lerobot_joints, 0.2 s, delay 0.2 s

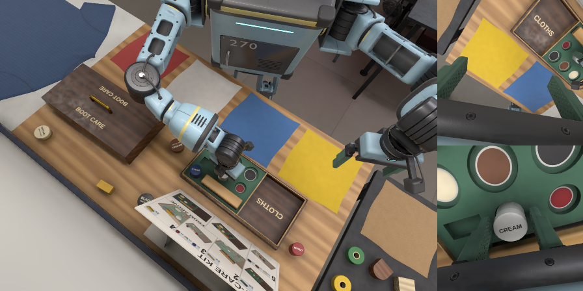R joints 100 15 -99 85 -98 78 -76, 490 -37 51, 0 0 -100, 53 85 0, 52. L joints 122 39 -74 80 96 -115 43, 530 274 381, 0 0 -100, 0 -100 0, 110. Torso joints 465. Base. Camera 813 -58 969, -42 -2 -91, -17 98 6
{"right_j1.pos": 99.9, "right_j2.pos": 15.3, "right_j3.pos": -99.2, "right_j4.pos": 85.2, "right_j5.pos": -98.0, "right_j6.pos": 77.9, "right_j7.pos": -76.4, "right_grip.pos": 47, "left_j1.pos": 122.1, "left_j2.pos": 39.4, "left_j3.pos": -74.1, "left_j4.pos": 79.6, "left_j5.pos": 96.5, "left_j6.pos": -115.5, "left_j7.pos": 43.2, "left_grip.pos": 100, "t1.pos": 465.1, "forward.pos": 0.0, "left.pos": 0.0, "turn_left.pos": 0.0}

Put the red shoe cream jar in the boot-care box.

{"right_j1.pos": 101.7, "right_j2.pos": 15.8, "right_j3.pos": -98.2, "right_j4.pos": 86.5, "right_j5.pos": -96.7, "right_j6.pos": 79.5, "right_j7.pos": -76.1, "right_grip.pos": 47, "left_j1.pos": 123.2, "left_j2.pos": 40.0, "left_j3.pos": -79.1, "left_j4.pos": 80.0, "left_j5.pos": 97.1, "left_j6.pos": -110.5, "left_j7.pos": 41.6, "left_grip.pos": 96, "t1.pos": 464.8, "forward.pos": -0.2, "left.pos": 0.2, "turn_left.pos": 0.0}
